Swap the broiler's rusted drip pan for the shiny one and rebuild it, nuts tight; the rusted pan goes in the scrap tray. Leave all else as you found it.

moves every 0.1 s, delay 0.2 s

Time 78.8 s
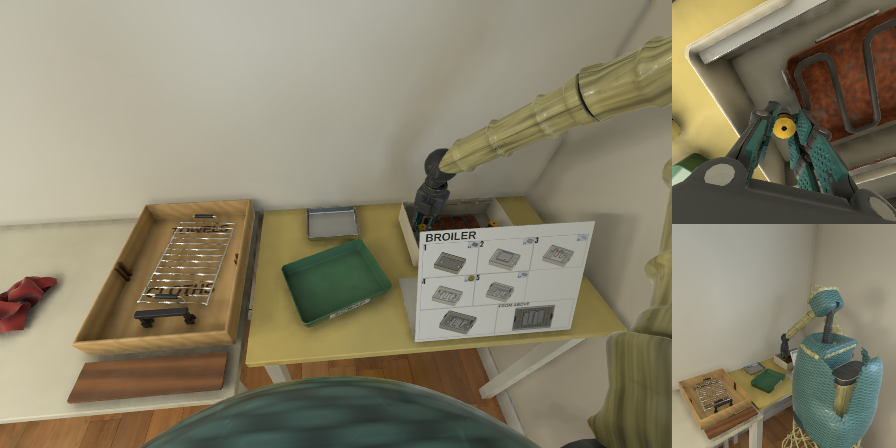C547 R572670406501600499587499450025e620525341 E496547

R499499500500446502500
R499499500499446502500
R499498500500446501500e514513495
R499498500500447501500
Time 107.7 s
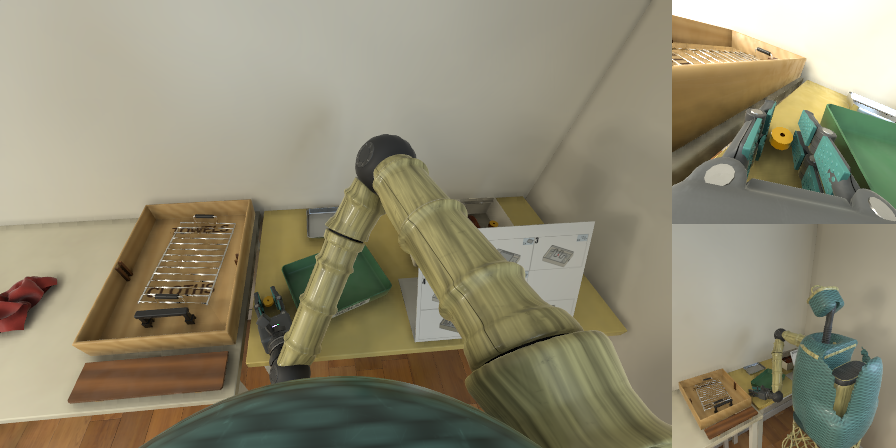C547 R455683349460523589591500542033e527583365 E496547

hold
hold
hold
R500488501494500497506
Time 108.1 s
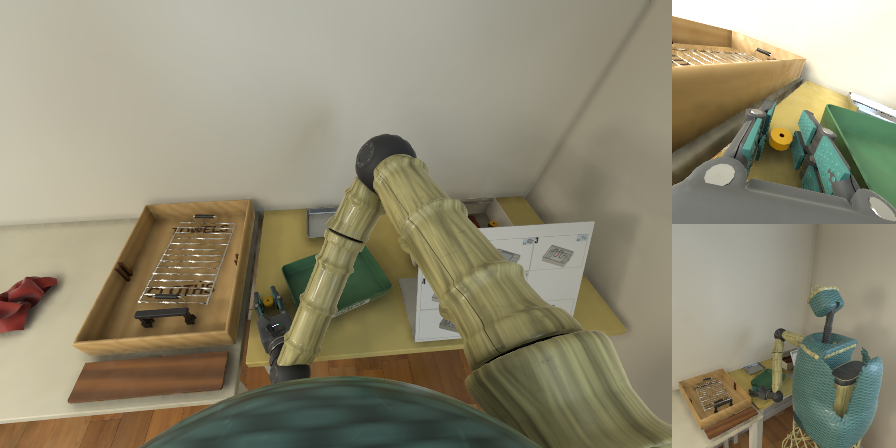C547 R455683349460523589591500541033e527583365 E496547

R499477503487500494500
R499478504481500491500
R499486504476500489500e531452503
R498490505473500488500e530451500
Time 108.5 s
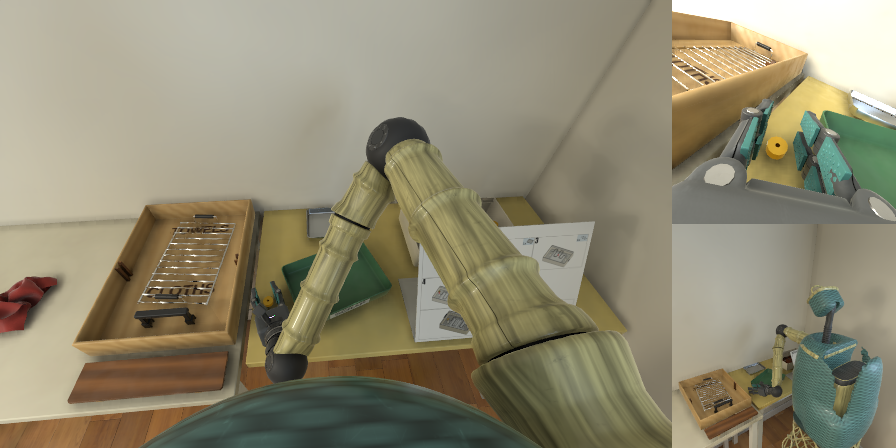C547 R455677350462536585591500541039e532575366 E496547

R497491505473500488500e528453498
R497491504474500489500e523457496
R498492504476500490500e518461495
R498494503481500493500e511470495
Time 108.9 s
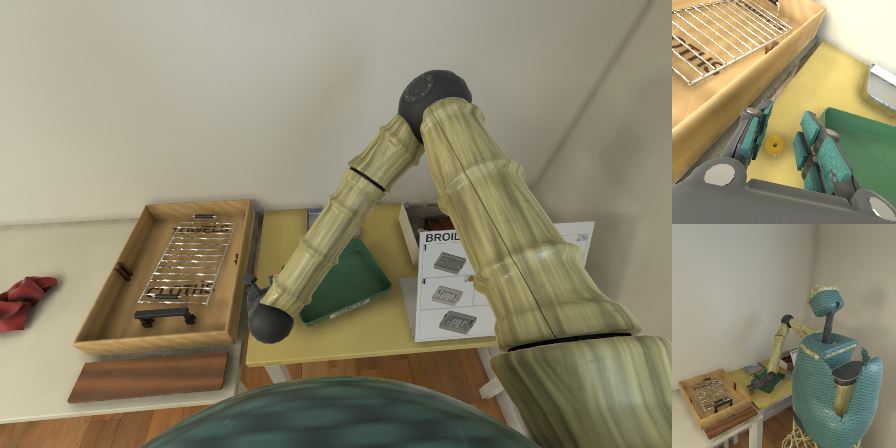C547 R454673352471570565591499541039e543556366 E496547

R498496502487500495500
R499497501493500497500
hold
hold
